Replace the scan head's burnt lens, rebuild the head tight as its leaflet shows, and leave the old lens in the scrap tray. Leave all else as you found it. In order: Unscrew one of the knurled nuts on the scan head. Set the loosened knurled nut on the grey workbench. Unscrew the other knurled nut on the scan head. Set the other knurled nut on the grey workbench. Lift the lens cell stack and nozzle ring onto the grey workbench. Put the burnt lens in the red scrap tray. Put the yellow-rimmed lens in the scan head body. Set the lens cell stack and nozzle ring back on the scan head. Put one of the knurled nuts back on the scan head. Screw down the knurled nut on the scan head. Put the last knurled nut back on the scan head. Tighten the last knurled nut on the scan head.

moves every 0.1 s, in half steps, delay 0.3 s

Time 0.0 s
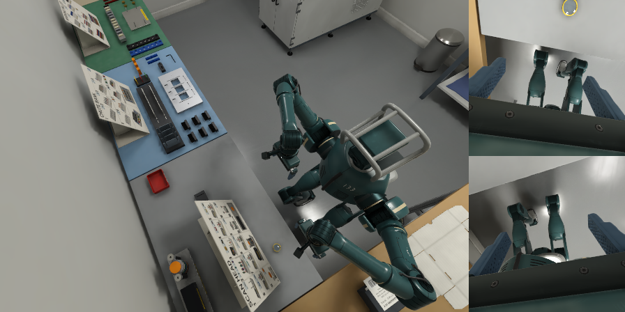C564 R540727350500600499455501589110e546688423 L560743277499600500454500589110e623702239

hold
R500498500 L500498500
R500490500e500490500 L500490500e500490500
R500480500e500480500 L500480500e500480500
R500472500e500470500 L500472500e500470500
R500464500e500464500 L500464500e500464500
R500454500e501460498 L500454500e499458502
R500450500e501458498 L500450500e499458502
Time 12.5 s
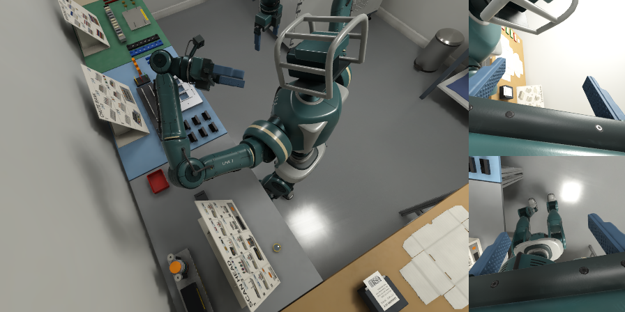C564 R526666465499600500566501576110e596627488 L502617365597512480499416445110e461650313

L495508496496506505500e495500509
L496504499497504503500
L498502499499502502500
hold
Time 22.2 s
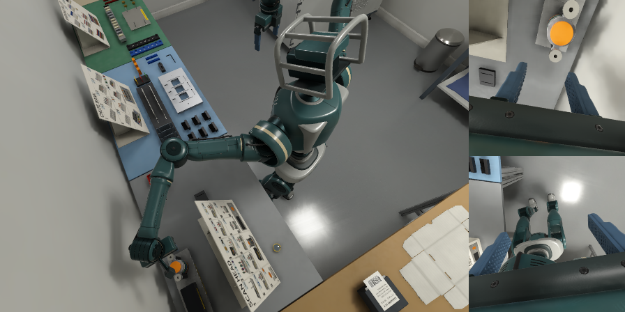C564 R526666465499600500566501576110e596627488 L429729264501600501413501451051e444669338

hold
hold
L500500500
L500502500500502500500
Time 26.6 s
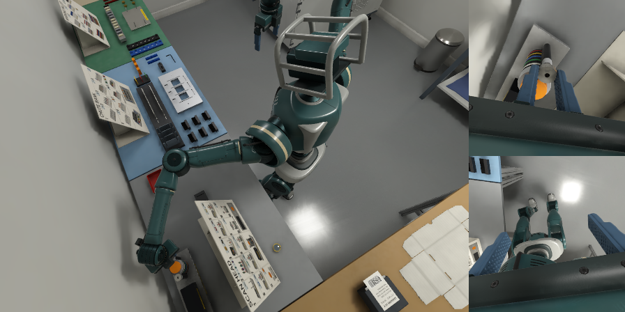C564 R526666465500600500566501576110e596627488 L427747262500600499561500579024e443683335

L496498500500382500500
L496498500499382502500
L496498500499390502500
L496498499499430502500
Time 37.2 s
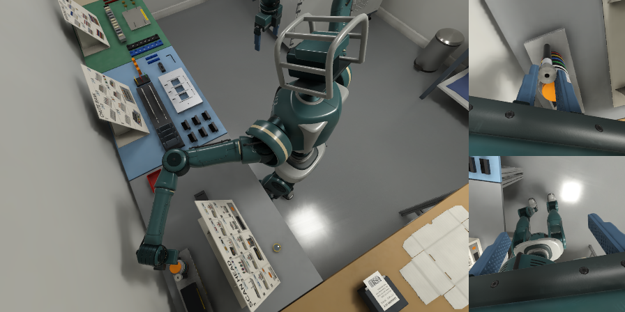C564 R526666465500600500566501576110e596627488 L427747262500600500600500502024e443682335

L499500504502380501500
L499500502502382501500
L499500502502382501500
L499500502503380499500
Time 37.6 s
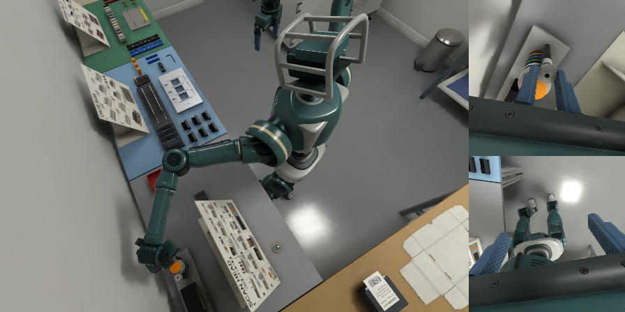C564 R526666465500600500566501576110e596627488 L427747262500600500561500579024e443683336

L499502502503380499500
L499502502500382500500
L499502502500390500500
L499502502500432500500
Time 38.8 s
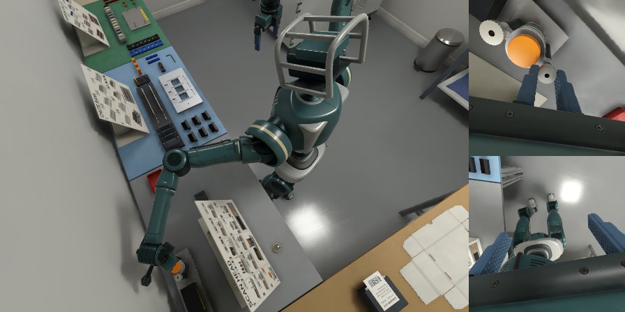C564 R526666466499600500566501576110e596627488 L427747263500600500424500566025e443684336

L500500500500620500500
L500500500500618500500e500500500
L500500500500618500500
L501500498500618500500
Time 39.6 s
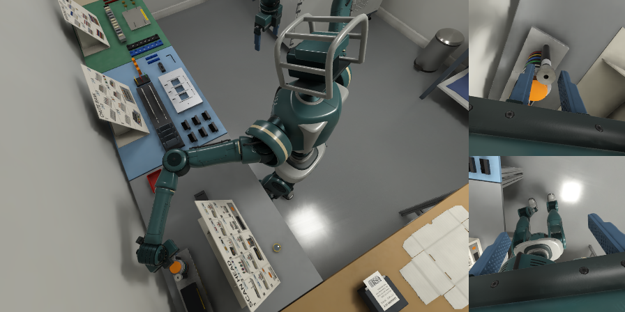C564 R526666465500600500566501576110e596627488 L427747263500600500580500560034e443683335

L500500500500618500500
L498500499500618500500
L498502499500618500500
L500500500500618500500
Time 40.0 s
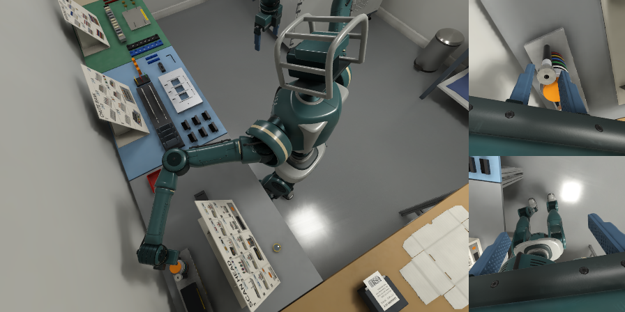C564 R526666465500600500566501576110e596627488 L427747263500600500597500474034e443682335

L500500500500620500500
L500500500499620502500
L500500500500618500500
L499500502500618500500
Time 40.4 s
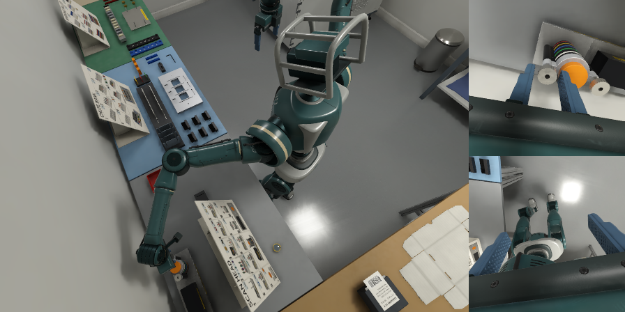C564 R526666466500600500566501576110e596627489 L427747263500600500541500409034e443680335

L499500502502620501500
L500500500500620500500e501496498
L501500498500602500485
L500500500500518500500
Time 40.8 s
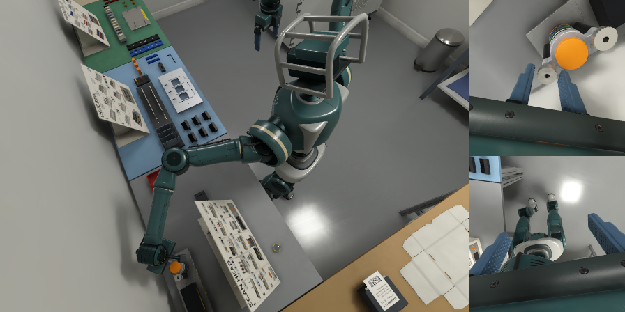C564 R526666466500600500566501576110e596627489 L427747263500600500454500411034e443678335

L500500500500430500500
L500500500500390500500
L500500500500382500500
L500500500500380500494
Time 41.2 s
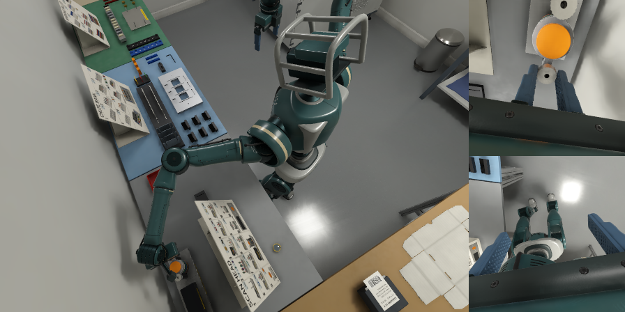C564 R526666466500600500566501576110e596627488 L427747263500600500413500451025e444677334

L500500500500380500500
L502500501501382498500
L502500501501382498500
L502500501500382500500e499512504
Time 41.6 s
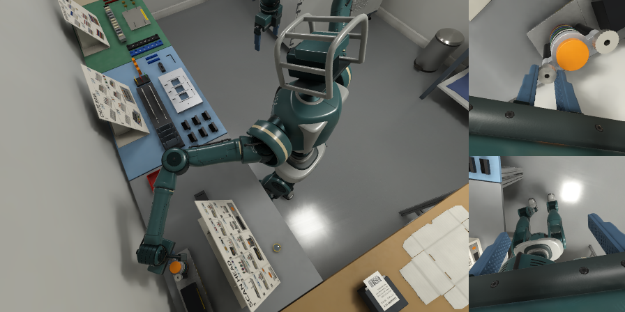C564 R526666465500600500566501576110e596627488 L427747262500600500480500402024e443679335

L501500503500382500500
L501500503501380498500
L501500503501380498500
L501500503500382500500
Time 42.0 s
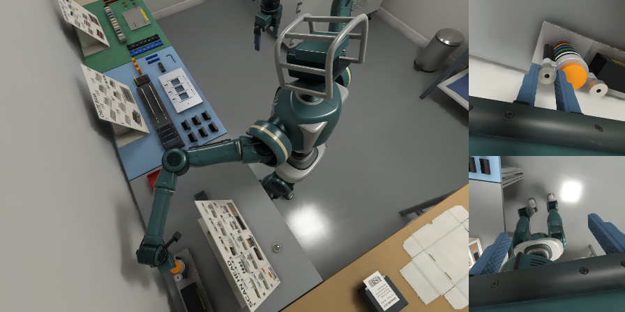C564 R526666465500600500566501575110e596627488 L427747262500600500564500423024e443681335

L501500503500382500500
L499500502502380501500
L499498502502382501500
L499498502502382501500
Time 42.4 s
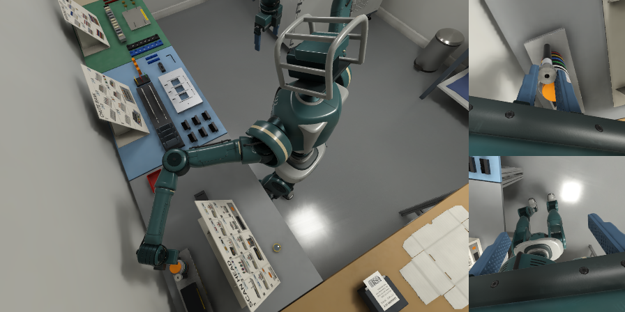C564 R526666465500600500566501576110e596628488 L427747262500600499600500502024e443682335

L499498502500382500500
L499498502500380500500
L499498502502380501500e499512502
L499498502502382501500
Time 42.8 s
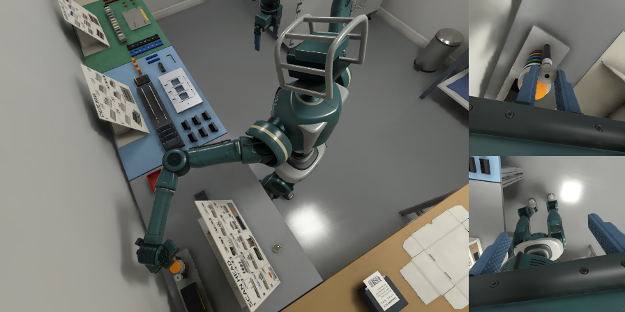C564 R526666465500600500566501576110e596628488 L427747262500600500561500579024e443683335

L500498500500382500500
L500498500500380500500
L500498500502390501500
L500498500500430500500
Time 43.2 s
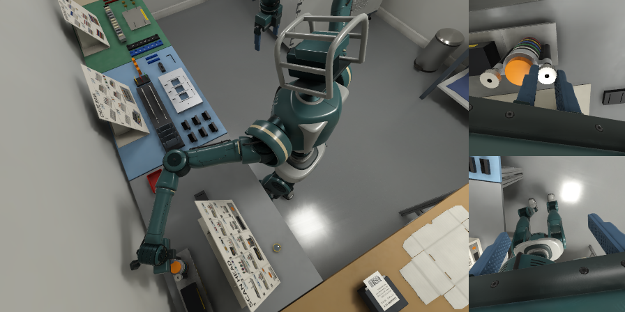C564 R526666465499600500566501576110e596627488 L427747262500600500476500597024e443684336

hold
L500498500500496500500
hold
hold
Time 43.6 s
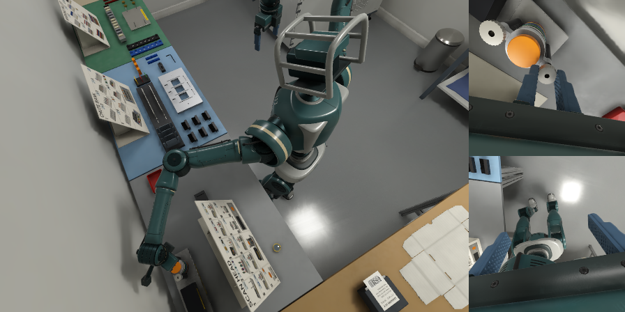C564 R526666465500600500566501575110e596627489 L427747263500600500417500555024e443684336

L500498500500550500510
L500500500500600500500
L500500500500618500500
L500500500500618500500
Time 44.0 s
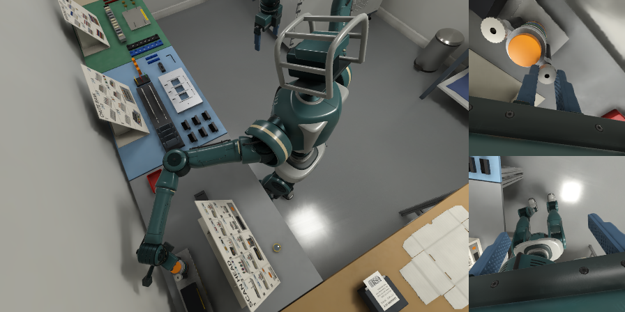C564 R526666465500600500566501576110e596627489 L427747263500600500418500557024e443684336

L500500500500620500500e500500500
L500500500500618500500
L500500500500618500500
L500500500500620500500
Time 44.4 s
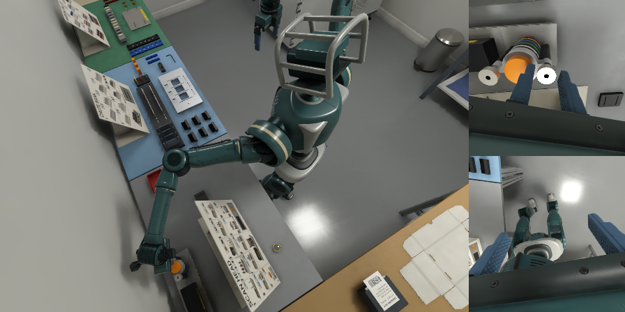C564 R526666465500600500566501576110e596627489 L427747263500600500493500600034e443683336

L500502500500620500500
L500500500500618500500e500500500
L500500500500618500500
L500500500500620500500
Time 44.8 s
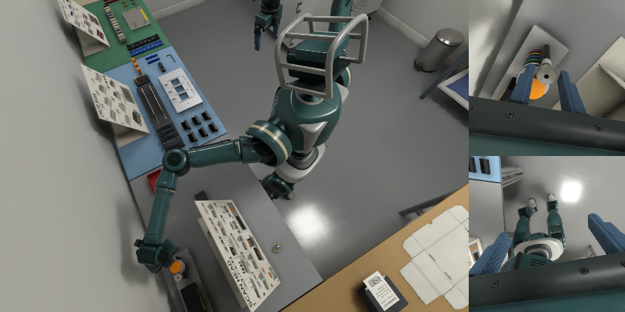C564 R526666465500600500566501576110e596627488 L427747263500600500573500568034e443683335

L500500500500620500500
L500500500499618502500
L500500500499618502500
L499500502500618500500e499500502
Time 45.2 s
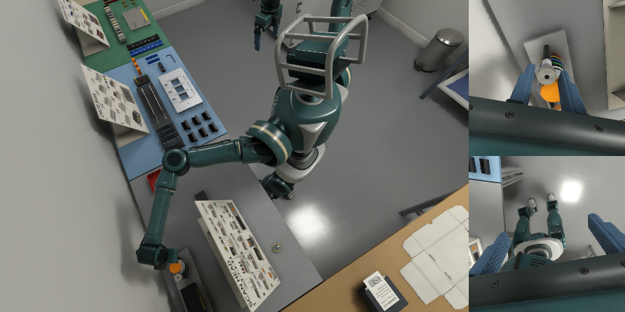C564 R526666466500600500566501576110e596627488 L427747263500600500599500485034e443682335

L500500500500618500500
L498502499500620500500
L500502500500620500500
L500500500500618500500
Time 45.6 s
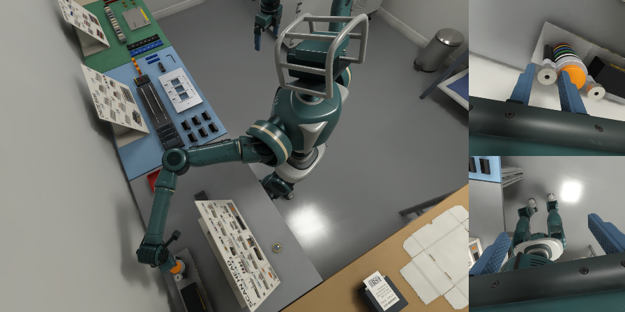C564 R526666465499600500566501576110e596627488 L427747263500600500551500414034e443681335

L500500500500618500500
L500500500500618500500
L500500500500618500500
L500500500500602500485
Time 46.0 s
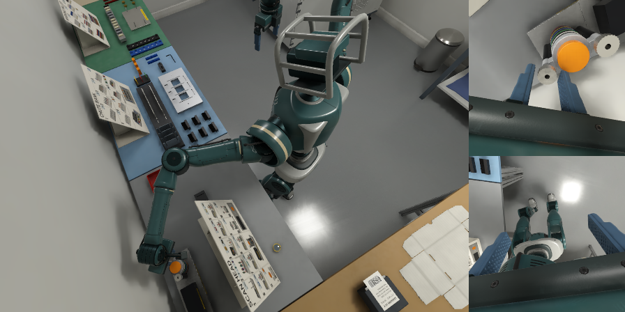C564 R526666466500600500566501576110e596627489 L427747262500600500464500407034e443679335

L499500502500520500500e499504502
L500500500500430500500
L500498500500390500500
L500498500500382500500
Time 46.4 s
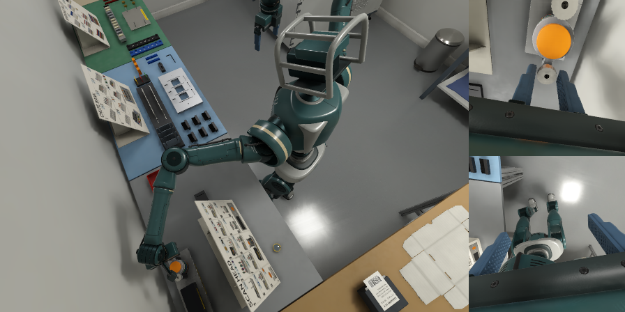C564 R526666466500600500566501575110e596627489 L427747263500600500410500456026e444676334

L500498500500380500500
L502498501500380500500
L502498501500382500500
L502498501503382499500
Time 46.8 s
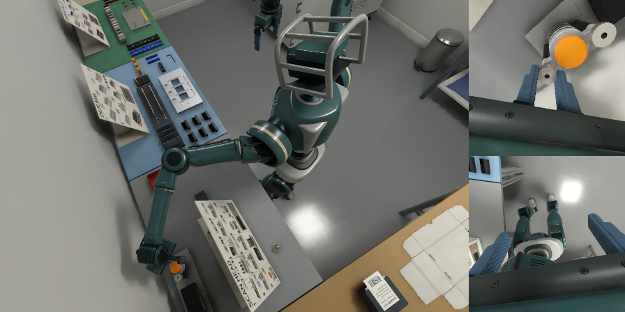C564 R526666465500600500566501576110e596627488 L427747262500600500469500405024e443679335

L501498503502380501500
L501498503500380500500e499510504
L501496503501382498500
L501496503501382498500
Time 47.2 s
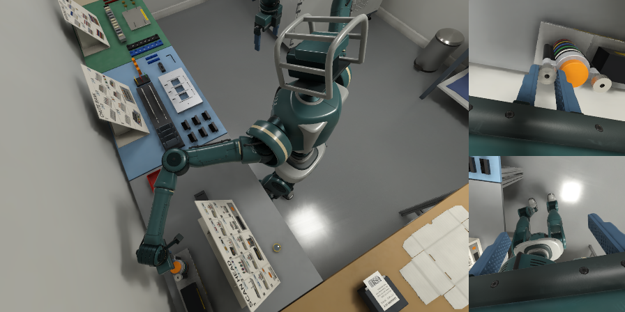C564 R526666465500600500566501576110e596627488 L427747262500600500555500416024e443680335

L501496503500380500500
L501496503500382500500
L501496503500382500500
L499496502500382500500
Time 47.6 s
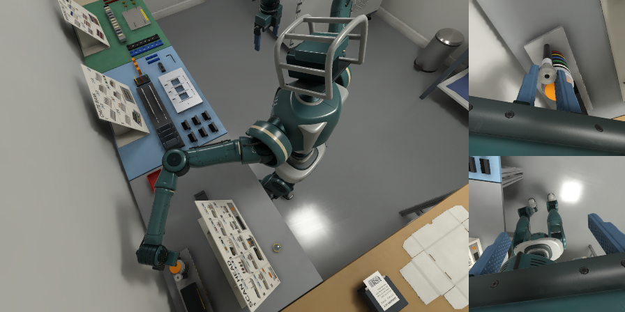C564 R526666465500600500566501576110e596628488 L427747262500600500600500491024e443682335

L499496502502380501500
L499496502502380501500
L499494502500380500500
L499494502500382500500e499512504
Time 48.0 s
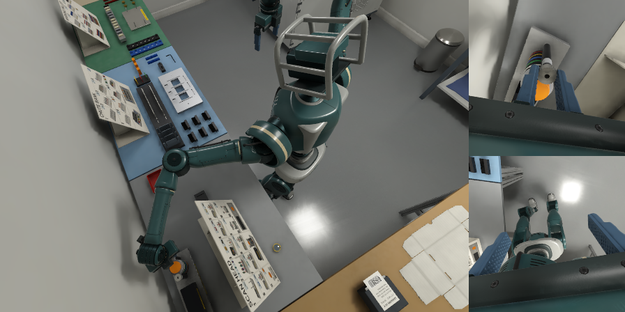C564 R526666465500600500566501576110e596628488 L427747262500600500570500572024e443683336

L499494502502382501500
L499494502500380500500
L500494500500380500500
L500496500500390500500
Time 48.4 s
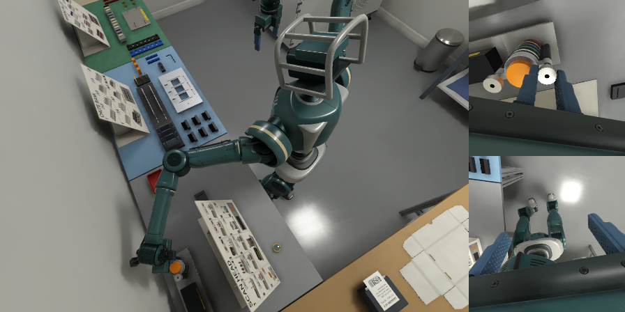C564 R526666465500600500566501576110e596627488 L427747262500600500488500599024e443684336

L500500500502430501500
hold
L501500498500496500500
hold
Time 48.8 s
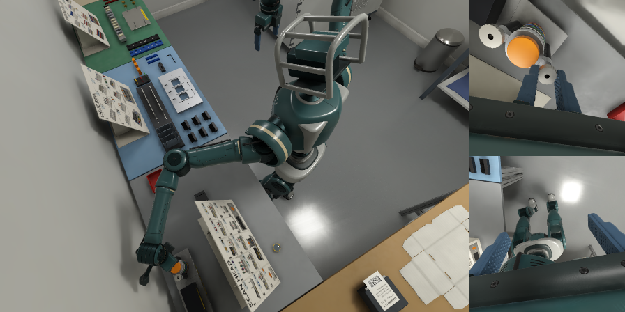C564 R526666466500600500566501575110e596627488 L427746263500600500418500558024e443684336

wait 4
L500502500
hold
hold
hold
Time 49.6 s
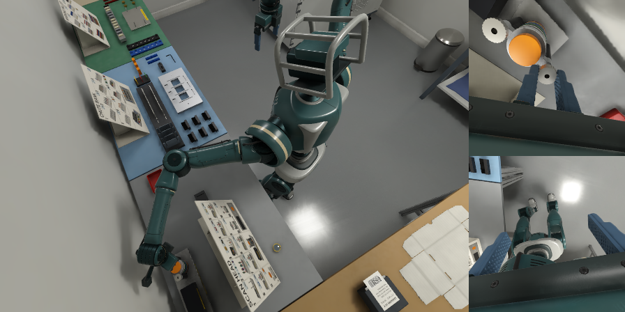C564 R526666466500600500566501576110e596627488 L427746262500600500416500554024e443684336

L500478500500514500500
L499458502500534500500
L492458510500564500500
L481476521500590500500
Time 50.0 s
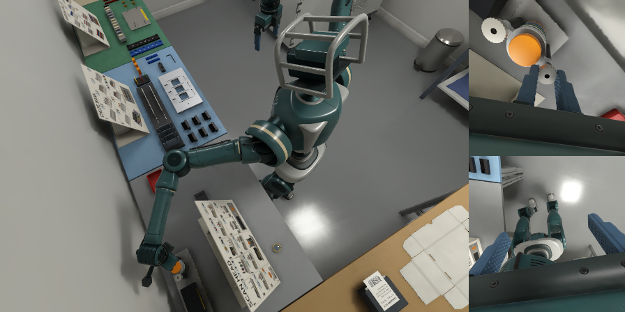C564 R526666465500600500566501576110e596627488 L427746262500600500417500555024e443684336

L467512537500604500500
L456546547500610500500
L452562552500612500500e495528536
L452564552500610500500
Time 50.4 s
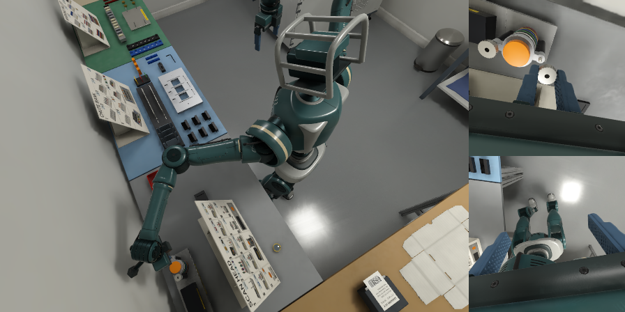C564 R526666465500600500566501576110e596627488 L424739266500600500457500590024e443681338

L452562552499610502500
L452562552499610502500
L452562552500610500500
L453562550500610500500
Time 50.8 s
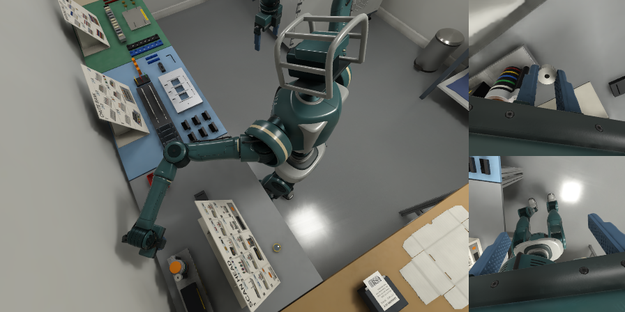C564 R526666465500600500566501576110e596627488 L414752277500600500538500592024e442686345

L460566543500610500500
L471570532500604500500
L485564518501582503500
L495554507501556503500
